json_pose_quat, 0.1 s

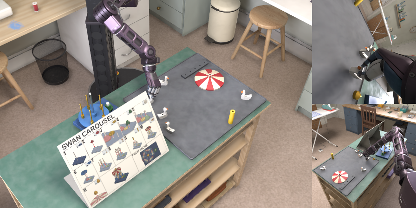R 215 -620 866, -27 -21 -94, 62 -78 0, 5, tips 13 26 105, 13 50 106, 5 37 58, -8 34 52, -18 33 47. Base. Camera 262 -1897 2197, -1 68 -74, 100 2 0
{"arm": {"position": [0.215, -0.620, 0.866], "rotation": [0.057, 0.930, 0.324, -0.164], "gripper": 0.005, "thumb": [0.013, 0.026, 0.105], "index": [0.013, 0.050, 0.106], "middle": [0.005, 0.037, 0.058], "ring": [-0.008, 0.034, 0.052], "little": [-0.018, 0.033, 0.047]}, "base": [0.000, 0.000, 0.000]}

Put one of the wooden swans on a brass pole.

{"arm": {"position": [0.215, -0.619, 0.880], "rotation": [0.057, 0.930, 0.324, -0.163], "gripper": 0.000, "thumb": [0.013, 0.035, 0.102], "index": [0.014, 0.042, 0.103], "middle": [0.005, 0.037, 0.057], "ring": [-0.008, 0.034, 0.050]}}
